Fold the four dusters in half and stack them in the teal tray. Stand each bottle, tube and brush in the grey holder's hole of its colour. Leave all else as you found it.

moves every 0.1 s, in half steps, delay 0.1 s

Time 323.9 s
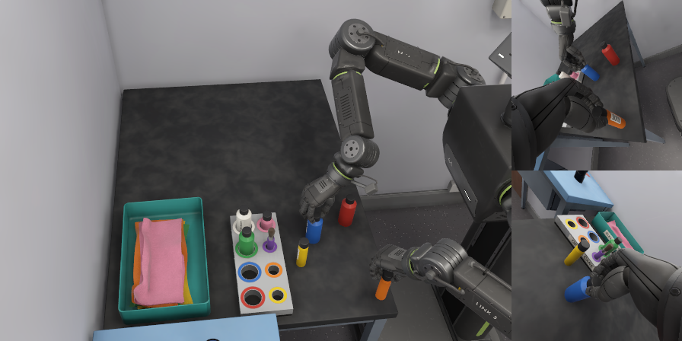C547 R544748447500600500409500459015t513525605i518553606m504554606r489547602l477549592e565677528 L580742403500600500562500422016t513476604i518447605m503447605r489453602l477451592e647698333

L446464505500480500500
L438474507500478500500e445458509
L437482509500478500500t500487496e441464513
L437490509500480502500t500485495i500509497m500506498e443468515
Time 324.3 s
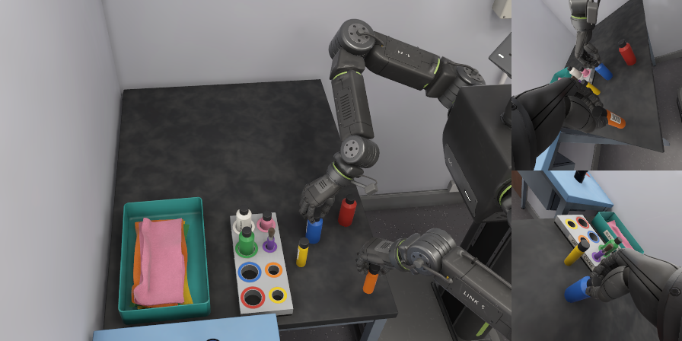C547 R544749447500600500409500459015t513525605i518553606m504554606r489547602l477549592e565677528 L570737404501600500571500430016t513475604i518447605m503447605r489453602l477451592e640693334

L439494511500482502500t501484495e443472517
L437496511500482502500t501483495i499510497
L437494511500482502500
L437496513500482502500
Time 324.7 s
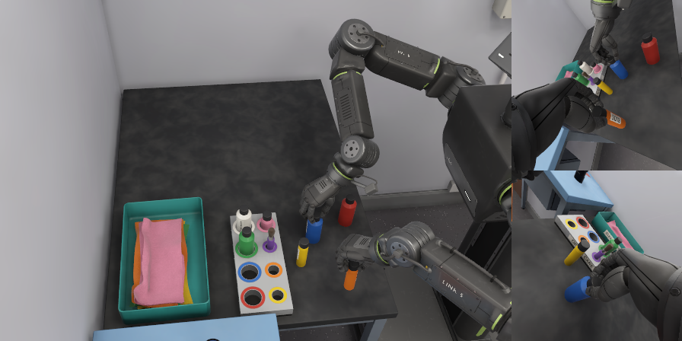C547 R544748447500600500409500459015t513526605i518553606m504554606r489547602l477549592e565677528 L559736405501600500579500438015t512475604i518447605m503446606r489453602l477451592e630687337

L435496513500484502500
L435498515500484502500
Rt503519494m500493497 L435498515498484502500
L437498517498484502500e444480533
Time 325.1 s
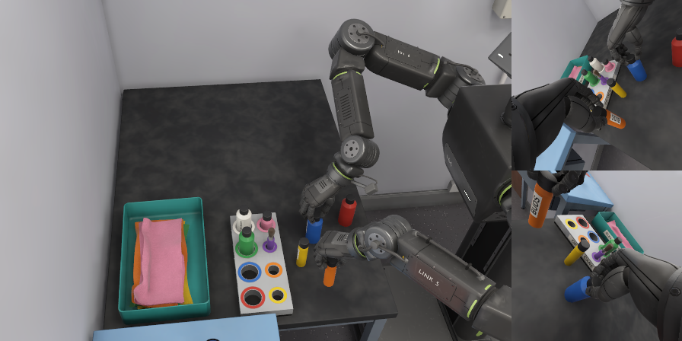C547 R544748447500600500409500459015t513526605i518553606m504554606r489547602l477549592e565677528 L547736407500600500584500446015t512475604i518447605m503446606r489453602l477451592e620684341

L437498517500484502500e446480535
L437498519500484502500
L439498519500484502500
L439500521500486502500
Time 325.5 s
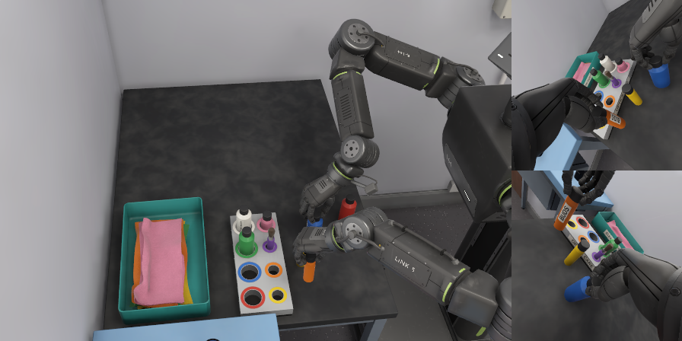C547 R544748447500600500409500459015t513525605i518553606m503554605r489547602l477549592e565677528 L536735410500600500589500455015t512475604i518447605m503446606r489453602l477451592e611680347

L441502525500486502500
L444504527500488502500
L450506527500490502500
L459506524500492502500t503484494m501507497
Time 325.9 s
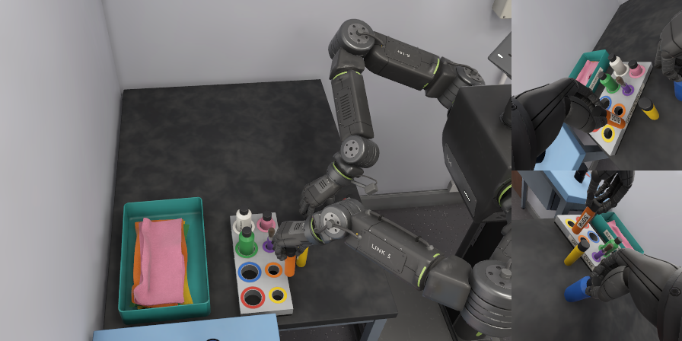C547 R544748447500600500409500459015t513525605i518553606m503554605r489547602l477549592e565677528 L525736414500600500593500462015t512475604i518447605m503446606r489453602l477451592e602679354

L467508520500492502500
L477508517
L483512515500496500500t501487496i500509497
L489510509t501489497i500508497m500506498
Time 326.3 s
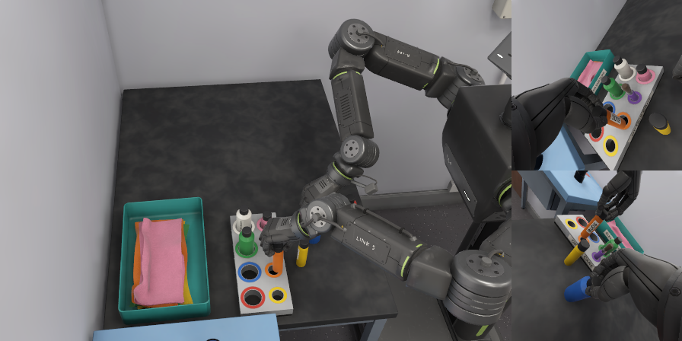C547 R544748447500600500409500459015t513525605i518553606m503554605r489547602l477549592e565677528 L519738418500600500594500466015t513475604i518447605m503447605r489453602l477451592e596680359

L494506506500498500500e489498511
L498502504i499507498m500505498
hold
hold
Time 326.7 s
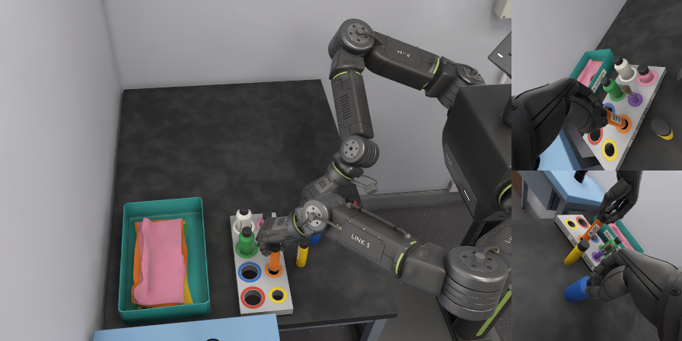C547 R544748447500600500409500459015t513525605i518553606m503554605r489547602l477549592e565677528 L517739419500600500594500467016t512476604i518447605m503447605r489453602l477451592e594680361

hold
L502500500
L502502500
L500506502
L500508502
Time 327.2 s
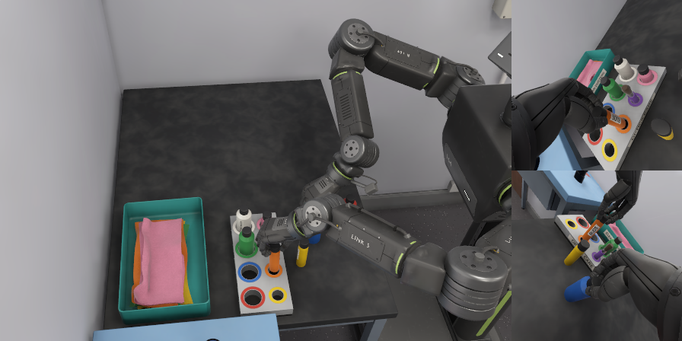C547 R544748447500600500409500459015t513525605i518553606m503554605r489547602l477549592e565677528 L517739419500600500594500467016t512476604i518447605m503447605r489453602l477451592e594680361

L502510502
L502510500
L504512500
L502512500500500502500
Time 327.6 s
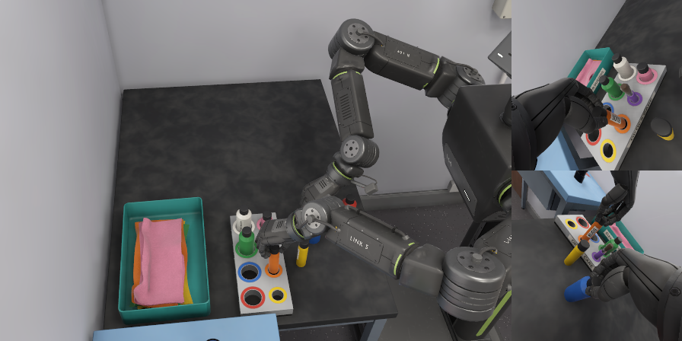C547 R544748447500600500409500459015t513525605i518553606m503554605r489547602l477549592e565677528 L517741419500600500594500467016t512476604i518447605m503447605r489453602l477451592e594681361

L504512502
L504512502500500504500
L506512502
L506512500500500504500
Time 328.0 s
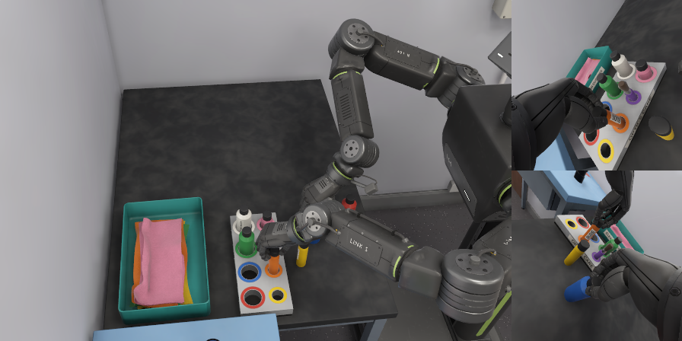C547 R544748447500600500409500459015t513525605i518553606m503554605r489547602l477549592e565677528 L517744419499600500594501467016t512476604i518447605m503447605r489453602l477451592e594682361

L506512500500500504500
L504512500
L504514502500500502500
L504514502
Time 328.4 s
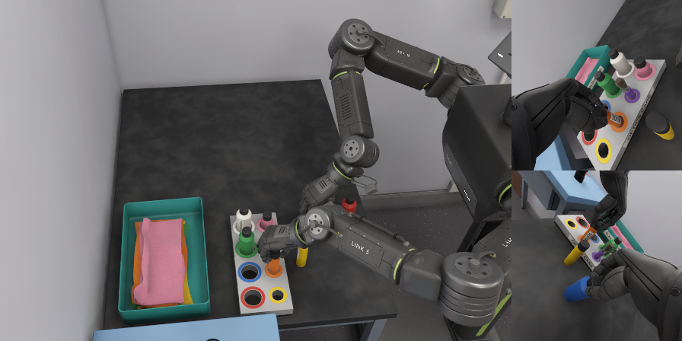C547 R544748447500600500409500459015t513525605i518553606m503554605r489547602l477549592e565677528 L518746419497600500594503467016t512476604i518447605m503447605r489453602l477451592e594683360

L502510502
L502504500
hold
Lt501487496i499508497m501505498
Lt501485496i499509497m501506498
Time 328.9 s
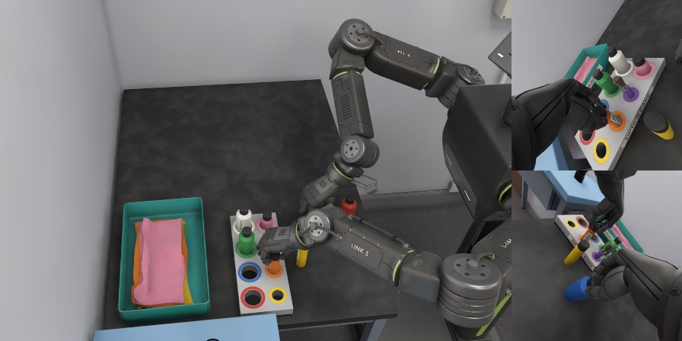C547 R544748447500600500409500459015t513525605i518553606m503554605r489547602l477549592e565677528 L518748419497600500594503467016t512475604i518447605m503447605r489453602l477451592e594684360

Lt501483495i500510497
Lt500491498i500505499m500503499
Lt500501500i499500500m499500500
Li499499500m500499500r500499500l500499500
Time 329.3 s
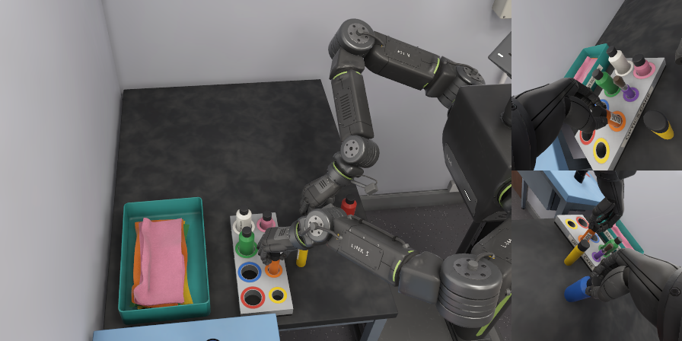C547 R544748447500600500409500459015t513525605i518553606m503554605r489547602l477549592e565677528 L518748419497600500594503467016t512476604i518447605m503446605r489453602l477451592e594684360

Lt500502500i500498500m500498500r500498500l500498500
Lt500502500i500498500m500498500r500497500l500497500
Lt500503500i500497500m500497500r500496500l500496500
Lt500508500i500492500m500492500r500489500l500490500
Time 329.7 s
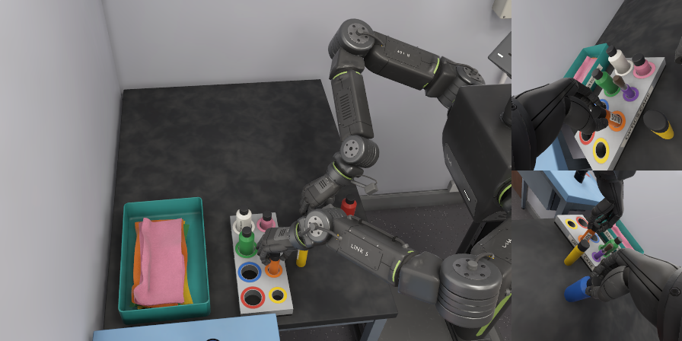C547 R544748447500600500409500459015t513525605i518553606m503554605r489547602l477549592e565677528 L518748419497600500594503467021t512478604i517444605m503444606r489450602l477449592e594684360

Li500492500m500492500l500486500
Lr500491500
Lr500493500
Lt501500500
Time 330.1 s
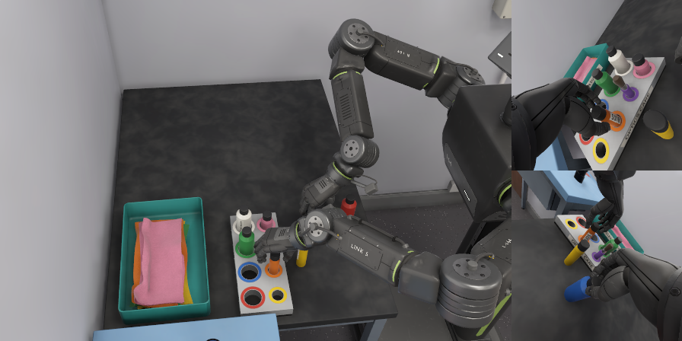C547 R544748447500600500409500459015t513525605i518553606m503554605r489547602l477549592e565677528 L518748419497600500594503467036t512485604i517436605m503436606r489439602l476435592e594684360

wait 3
L502498502
R502496502 L502494502
R502490502 L502488502
R502484502 L502480502
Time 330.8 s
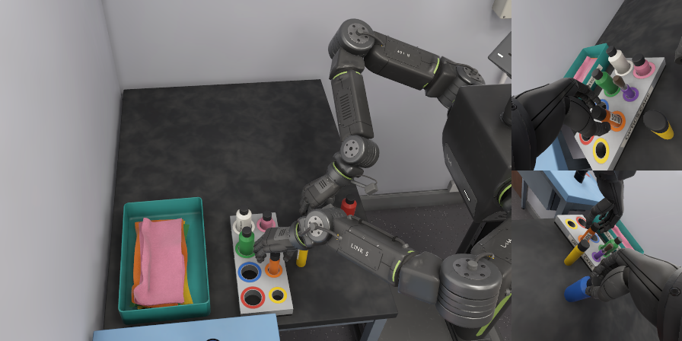C547 R544748447500600500409500459015t513525605i518553606m503554605r489547602l477549592e565677528 L518748419497600500594503467037t513485604i517436605m503436606r489435602l476434592e594684360

R502476500 L502474500
R502470500 L502468500500500498500e502482504
R502464502 L504468502
R502458504 L506470504500500498500
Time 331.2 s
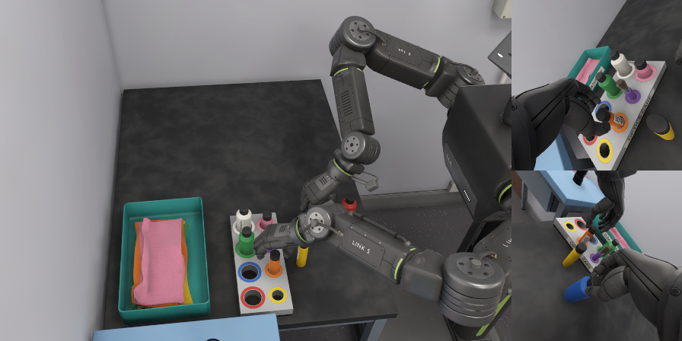C547 R544745447500600500409500459015t513526605i518553606m503554605r489547602l477549592e566675529 L518744419497600500594503467037t513485604i517436605m503436606r489435602l476434592e594682360

R500456508 L512474507500500498500
R497454512 L521476511500502496500
R495456516 L529480518
R493456520 L537484522498504498500
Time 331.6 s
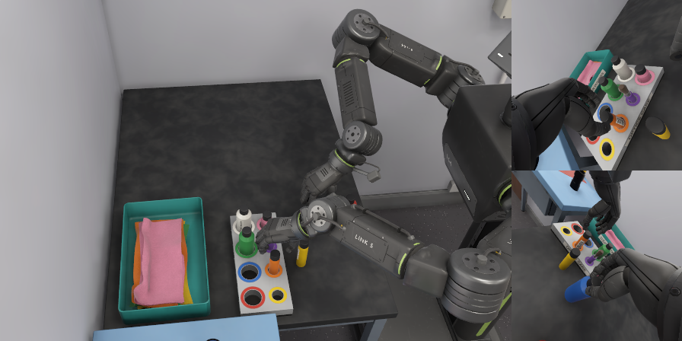C547 R544738448500600500409500459015t513526605i518553606m503554605r489547602l477549592e568671531 L520739419499600501594501467037t513485604i517436605m503436606r489435602l476434592e595680360

R491458522 L541492524498504498500
R491458522e517480521 L543496524
R491458522 L543500526500504500500
R489458521 L545506528500504500500e504492500
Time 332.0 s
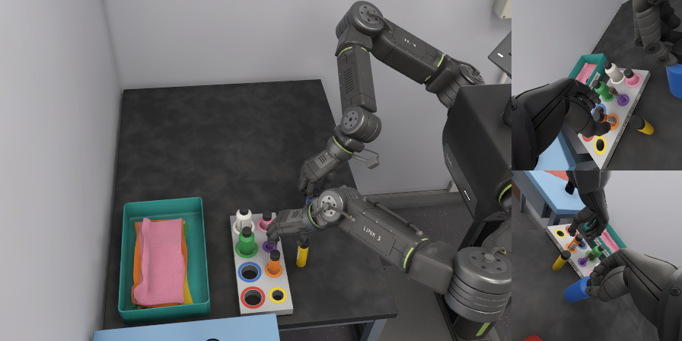C547 R542731452500600500409500459015t513526605i518553606m503554605r489547602l477549592e570668535 L526737423500600500594500465037t513485604i517436605m503436606r489435602l476434592e597678359

R487460519 L543510526
R487464519t501518494i499488496 L537514524
R489468517 L527520517
R491472516 L517532511
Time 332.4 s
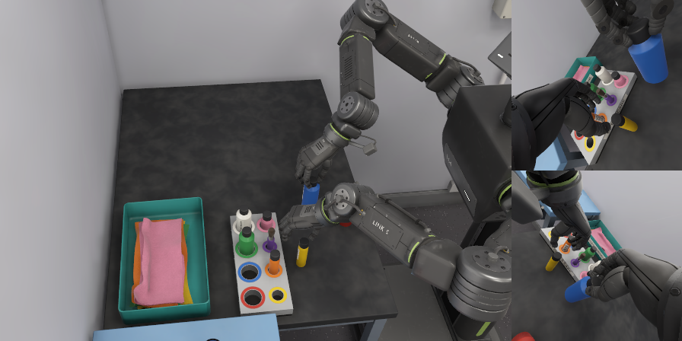C547 R540724455500600500409500459015t513526605i518553606m503554605r489547602l477549592e573665539 L533739428499600500593500463037t513485604i517436605m503436606r489435602l476434592e597677359

R493476512 L510538505
R495482510 L506540502
R496486506 L504534500500502500500
R498490504 L502528500
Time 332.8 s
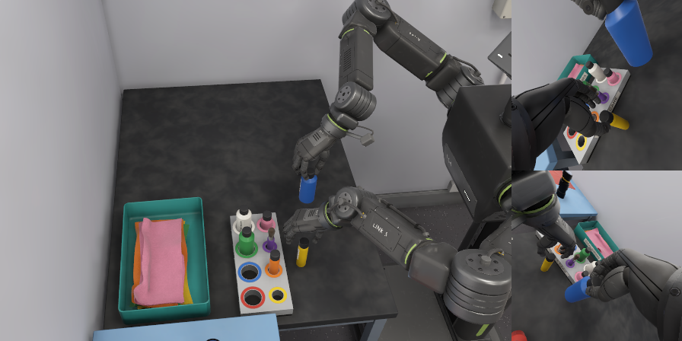C547 R538720457500600500409500459015t513526605i519553606m503554605r489547602l477549592e574664541 L535745429500600500593500463037t513485604i517436605m503436606r489435602l476434592e596680359

R498492502 L502520500
R500494502 L502512500
L502506502
L502502502
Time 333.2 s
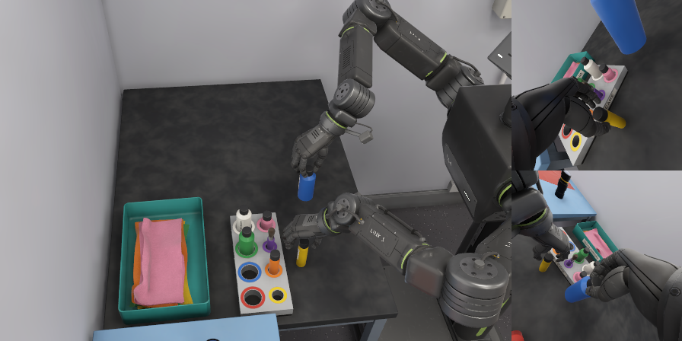C547 R537718458500600500409500459015t513526605i519553606m503554605r489547602l477549592e575664541 L535750429500600500593500463037t513485604i517436605m503436606r489435602l476434592e595682359

hold
hold
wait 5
L502498498t500495500i500505500m501506500r500505500l500503499
L502496498
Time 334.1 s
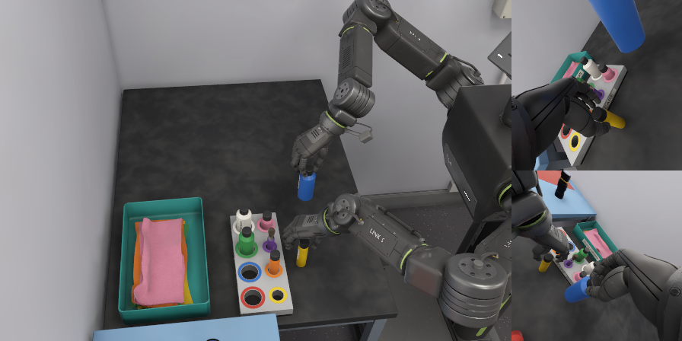C547 R537718458500600500409500459015t513526605i519553606m503554605r489547602l477549592e575664542 L535750429500600500593500463036t513485604i517436605m503436606r489435602l477434592e595683359

Lt500495500i500506500m500506500r500505500l500504500
Lt500496500i500506500m500506500r500505500l500506500
Lt500496500i500506500m500506500r500505500
R502498500t503518494 Lt500496500i500506500m500506500r500505500l500505500
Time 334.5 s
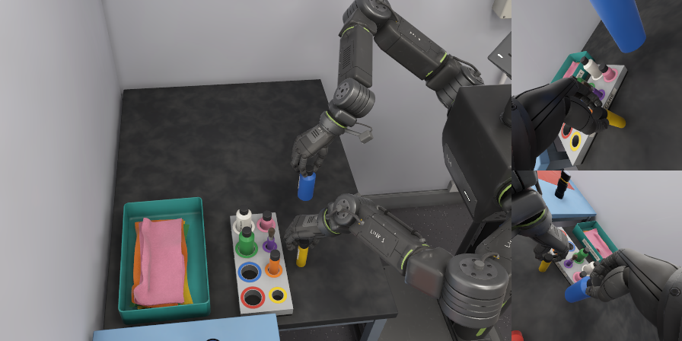C547 R537718458500600500409500459015t513526605i519553606m503554605r489547602l477549592e575664542 L535750429500600500593500462022t513479604i517444606m503444606r489442602l476441592e595683359

Lt500496500i500506500m500506500r500505500l500505500
Lt500499499i500502499m500501499r500507500l500506500
Lt500492497i500504498m500502498r500507500l501507500
Lt501484495i500506497m500503498
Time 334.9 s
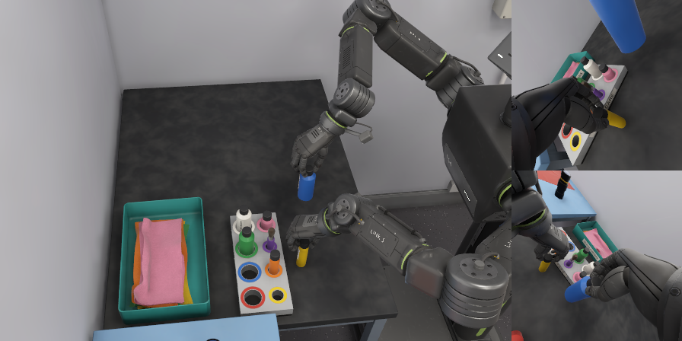C547 R537718458500600500409500459015t513525605i519553606m503554605r489547602l477549592e575664541 L535750429500600500593500463018t513479605i517448605m503448606r489450602l476448592e595683359

Lt501481494i500509497m500505498
Lt501483495l500501500
Li499510497
Lm501506498
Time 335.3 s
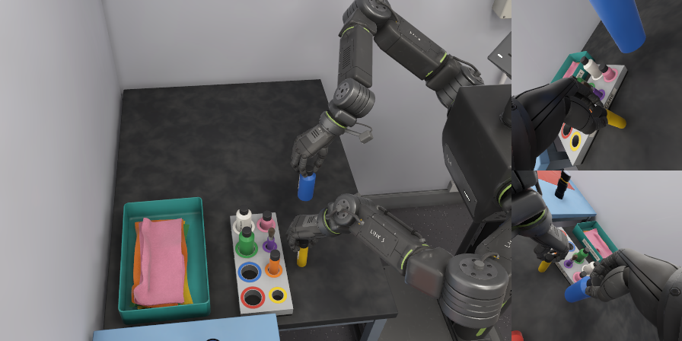C547 R537718458500600500409500459015t513525605i519553606m503554605r489547602l477549592e575664541 L535750429500600500593500463016t513476604i518447605m503447605r489453602l477451592e595683359

hold
hold
L502496500
L504490500
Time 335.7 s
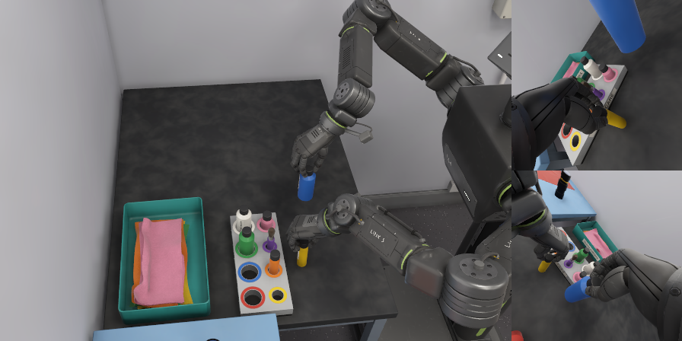C547 R537718458500600500409500459015t513525605i519553606m503554605r489547602l477549592e575664541 L535750429500600500593500463016t513476604i517447605m504447606r489453602l477451592e595683359

L504482498e504486500
L504474498
L502468498
L500464496500498500500
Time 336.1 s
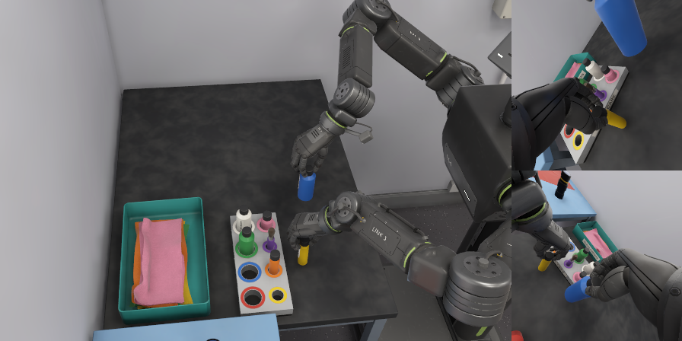C547 R537718458500600500409500459015t513525605i519553606m503554605r489547602l477549592e575664541 L535747428500600500593500463016t513476604i517447605m504447606r489453602l477451592e596681359

L501462488500496500500
L499462476500494500500
L498466464500492500500
L494470454500492500500
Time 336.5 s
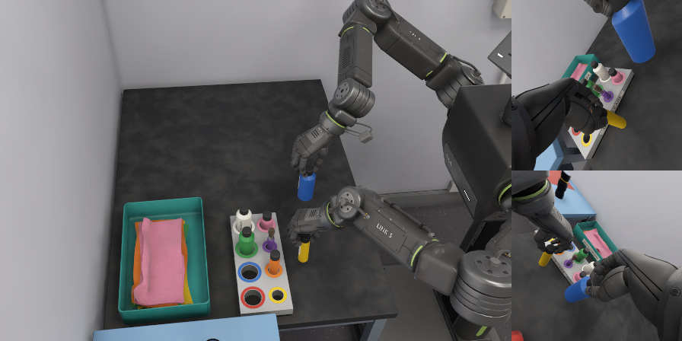C547 R537718458500600500409500459015t513525605i519553606m503554605r489547602l477549592e575664541 L535740426500600500594500465016t513476604i517447605m504447606r489453602l477451592e598678357

L491478451500490500500
L489484451500490500500e521494485
L485490451500490500500t502484495e515500489
L481494451498490500500e513498491
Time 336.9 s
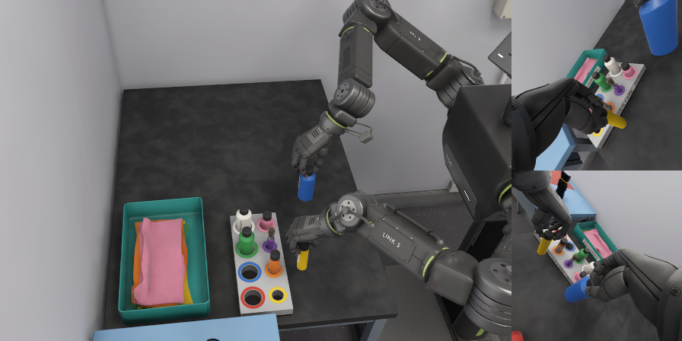C547 R537718457500600500409500459015t513525605i519553606m503554605r489547602l477549592e575664541 L533737417500600500596500470016t513476604i517447605m504447606r489453602l477451592e603677353

L476496453498490500500e509506490
Rt501518494i498487495 L474496455500488500500e504506494
L470496458500490500500
L470498462500490500500
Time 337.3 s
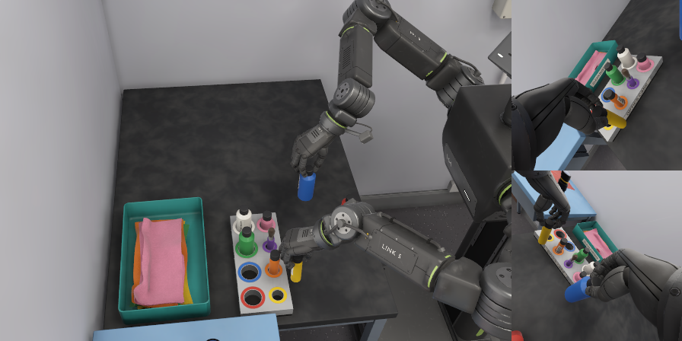C547 R537718458500600500409500459015t513525605i518553606m503554605r489547602l477549592e575664541 L529736409500600500597500477016t513476604i517447605m504447606r489453602l477451592e605678352

L468504470
L469508476498494502500
L471512482
L477512487500496502500
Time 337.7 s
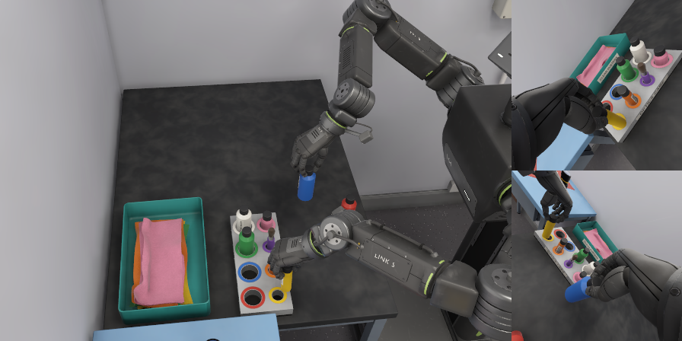C547 R537718457500600500409500459015t513525605i517553606m503554605r489547602l477549592e575664541 L523737403500600500598500481016t513476604i517447605m504447606r489453602l477451592e604679352

L484508493
L490506497500498500500
L496502500
hold
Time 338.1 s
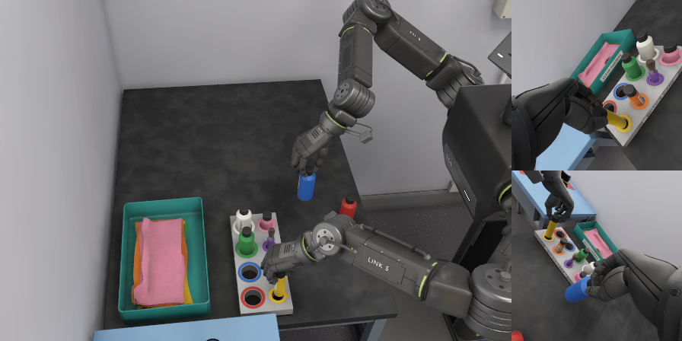C547 R537718457500600500409500459015t513525605i517553606m503554605r489547602l477549592e575664541 L520739402500600500598500482016t513476604i517447605m504447606r489453602l477451592e602680353

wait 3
L500502502
L500506502
L500508502
L502508500
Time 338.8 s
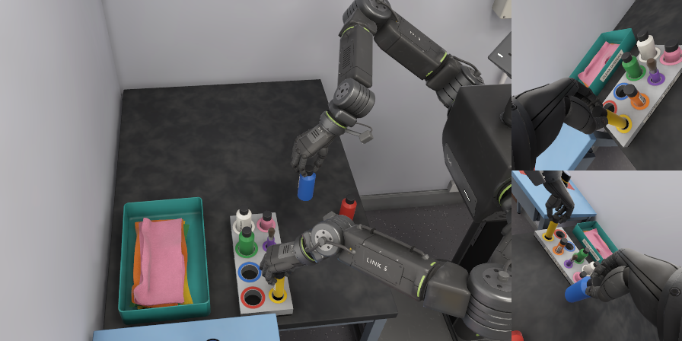C547 R537718458500600500409500459015t513525605i517553606m503554605r489547602l477549592e575664541 L519740402500600500598500482016t513476604i517447605m504447606r489453602l477451592e602681353

L502510500
L502512500
L502512502
L504512502500500502500
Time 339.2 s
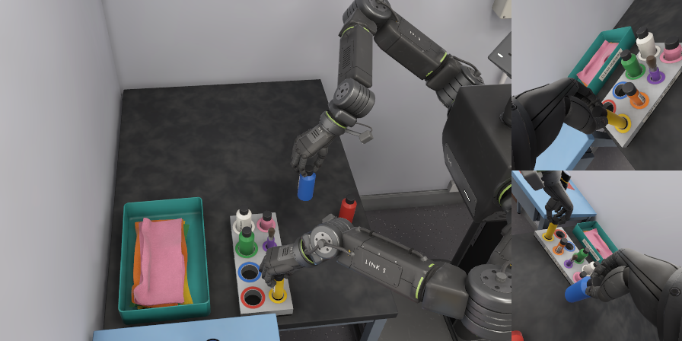C547 R537718458500600500409500459015t513525605i517553606m503554605r489547602l477549592e575664541 L519742401500600500598500482016t513476604i517447605m504447606r489453602l477451592e601682353

Rt500518494i500487496 L506512502500500504500
L506512502498500506500
L506512502
L506512502498500504500e498500502
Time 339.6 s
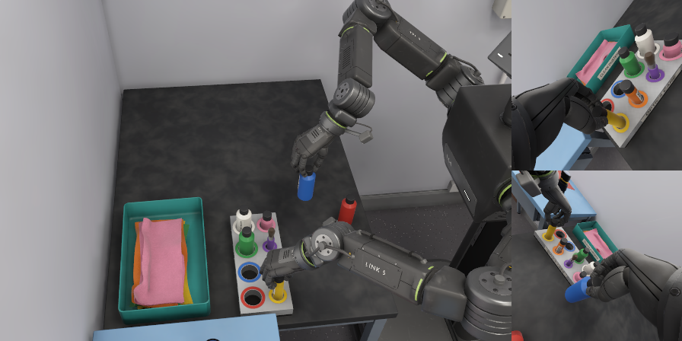C547 R537718458500600500409500459015t512525605i518553606m503554605r489547602l477549592e575664541 L519744402498600500598502482016t513476604i517447605m504447606r489453602l477451592e602683353

L506514502500500504500
L504512502
L504512500
L502510500
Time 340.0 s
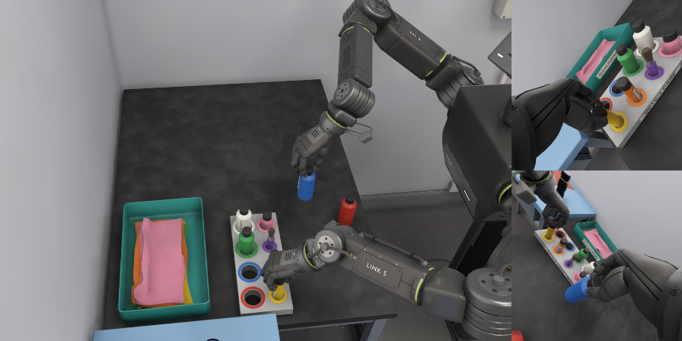C547 R537718458500600500409500459015t511525605i518552606m503554605r489547602l477549592e575664541 L520747402496600499598504482016t513476604i517447605m504447606r489453602l477451592e602683352

Rt503518494i499488496
hold
hold
Lt501492498i500505498m500504498
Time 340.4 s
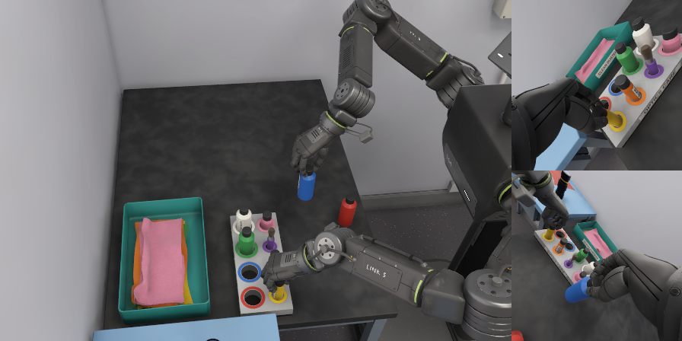C547 R538718458500600500409500459015t512525605i518553606m503554605r489547602l477549592e575664541 L520748402496600499598504482016t513476604i517447605m504447606r489453602l477451592e602684352

Lt501500500i500501500m500501500
Lt500501500i500499500m500499500r500499500l500499500
Lt500501500i500498500m500498500r500498500l500498500
Lt500502500i500498500m500497500r500497500l500497500
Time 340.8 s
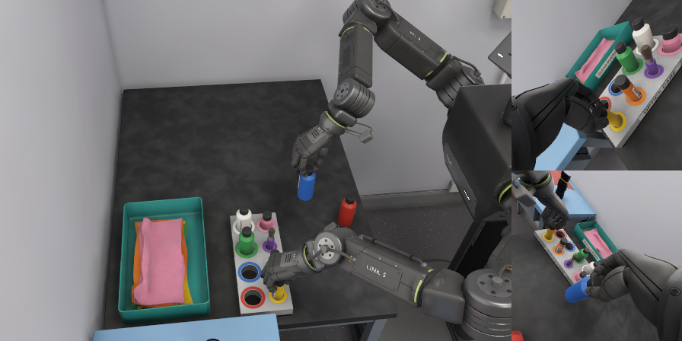C547 R537718458500600500409500459015t512525605i518553606m503554605r489547602l477549592e575664541 L520748402496600499598504482018t514477604i518446605m504447606r489453602l477451592e601684352

Lt500502500i500497500m500497500r500496500l500496500
Lt499508500i500492500m500490500r500489500l501491500
Lt499507500i500492500r500485500l500487500
Ll500488500
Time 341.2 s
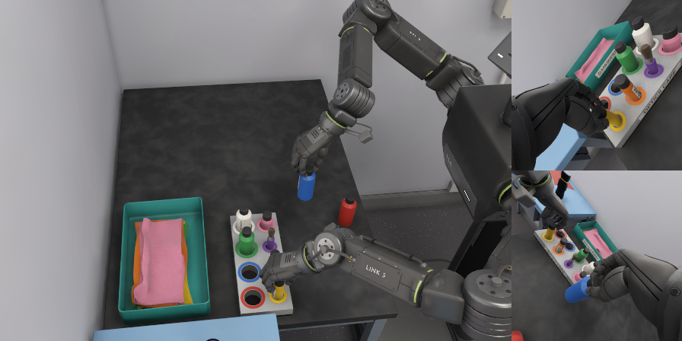C547 R537718457500600500409500459015t512525605i518553606m503554605r489547602l477549592e575664541 L520748402496600499598504482026t513481604i518441605m503442606r489447602l477446592e601684352

hold
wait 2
Lm500501500
hold
hold
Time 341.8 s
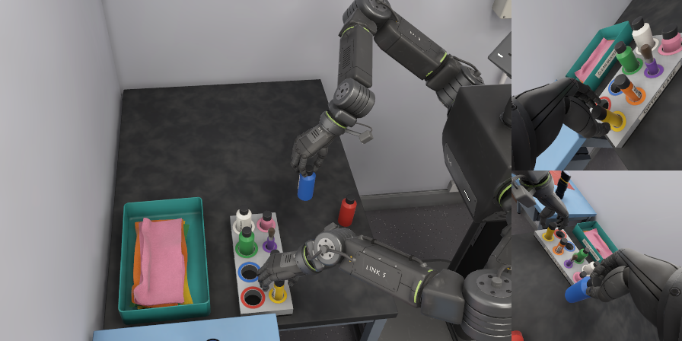C547 R537718458500600500409500459015t512525605i518553606m503554605r489547602l477549592e575664541 L520748402496600499598504482037t512486604i518436605m503436606r489435602l477434592e601684352

L502494502
L502490502
R502498500 L502484502
R500496500t504518494 L502478502500500498500
R498496498 L502472502
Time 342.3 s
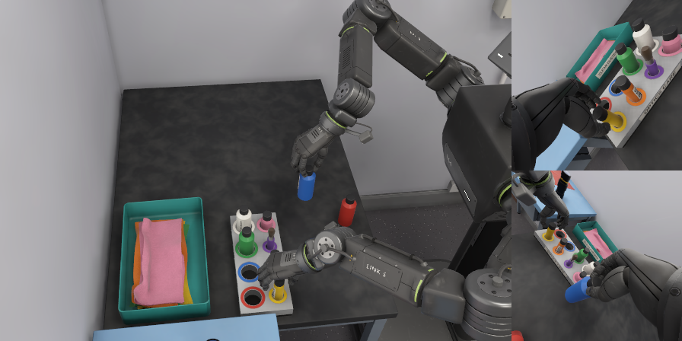C547 R537718457500600500409500459015t512525605i518553606m503554605r489547602l477549592e575664541 L520747402496600499598504482037t512486604i518436605m503436606r489435602l477434592e602684352

R496496496 L502468500502500498500
R494496494 L502468500502500498500
R491496489 L506472500502502498500
R485494485 L512476501500502498500
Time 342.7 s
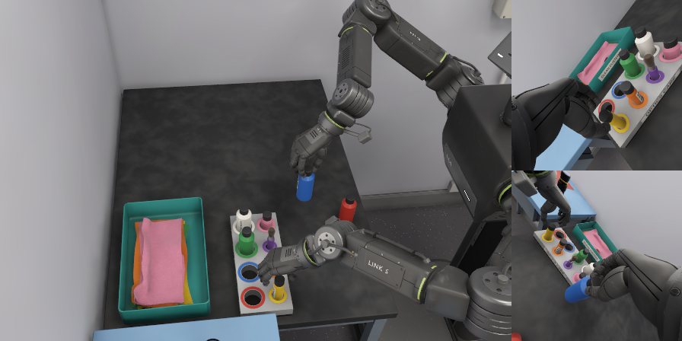C547 R536718457500600500409500459015t514525605i518553606m503553605r489547602l477549592e574664541 L520742402497600500598503482037t512486604i518436605m503436606r489435602l477434592e602682352

R477494477 L520478501500504498500
R470494468500498502500t501518494 L532480500498506498500
R464496458 L542484500498508498500e525490485
R460496454500496502500 L550486501500510498500e529494482
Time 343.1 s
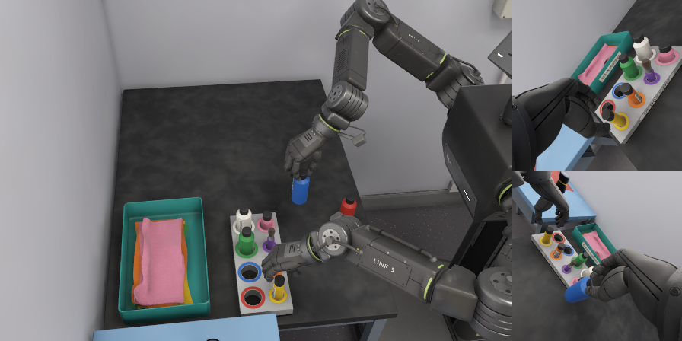C547 R533717453500600500409500459015t514525605i518553606m503553605r489547602l477549592e572664536 L523738402498600500598502480037t512486604i518436605m503436606r489435602l477434592e605681351

R458496452 L552488501500510498500e531498480
R460496452500496502500 L552490501500510498500e531500480
R460496452498496502500 L548494501500510498500
R462498454498496502500 L544496502500510498500
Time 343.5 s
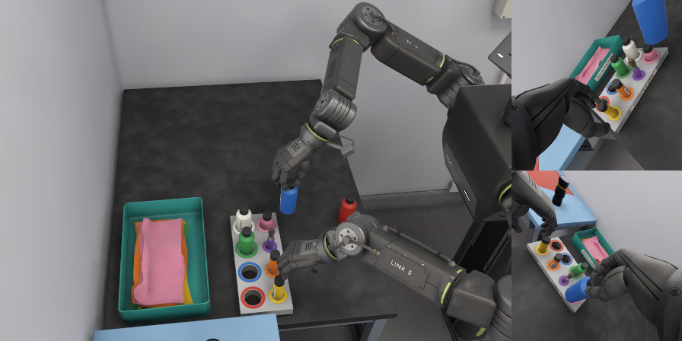C547 R525717444500600501410500457015t513525605i518553606m503553605r489547602l477549592e569666527 L531736401499600500597501474037t512486604i518436605m503436606r489435602l477434592e611680347

R464498452 L542496506500510498500
R466500452500496500500 L540496510500508498500
R467498450 L539496512500508500500
R467500450500496502500 L539496514500508500500
